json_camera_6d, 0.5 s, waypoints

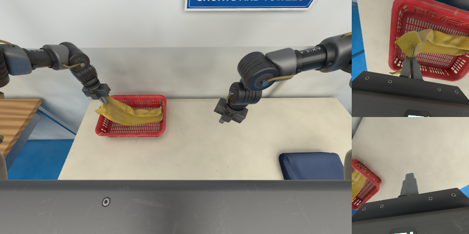R 212 16 609, -2 44 90, 87 45 -20, 0. L -394 -83 746, 0 53 85, 100 -1 0, 4. Base. Head 0 58. Camera 1597, 0 -53 -85
{"right": {"position": [0.212, 0.016, 0.609], "rotation": [0.488, -0.780, 0.391, 0.873, 0.448, -0.195], "gripper": 0.000}, "left": {"position": [-0.394, -0.083, 0.746], "rotation": [-0.007, -0.850, 0.526, 1.000, -0.006, 0.003], "gripper": 0.004}, "base": [0.000, 0.000, 0.000], "head": [0.001, 1.012]}

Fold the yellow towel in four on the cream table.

{"right": {"position": [0.217, 0.017, 0.607], "rotation": [0.493, -0.772, 0.400, 0.870, 0.449, -0.206], "gripper": 0.000}, "left": {"position": [-0.395, -0.084, 0.747], "rotation": [-0.005, -0.847, 0.531, 1.000, -0.002, 0.006], "gripper": 0.000}, "base": [0.000, 0.000, 0.000], "head": [0.000, 1.011]}
